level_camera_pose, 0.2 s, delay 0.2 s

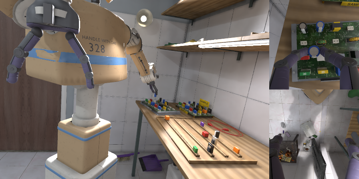R -159 64 337, 0 100 0, 98 0 18, 126, tips 0 -74 146, 0 74 147. L 214 290 1418, 49 85 18, 37 -1 -93, 19, tips 0 18 146, 0 -18 146. Base. Camera 1204, 2 19 98, 99 -11 0
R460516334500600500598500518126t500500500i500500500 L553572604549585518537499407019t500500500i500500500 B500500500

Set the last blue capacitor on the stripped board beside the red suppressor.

L550573612547586520539500408004t500485494i500522490
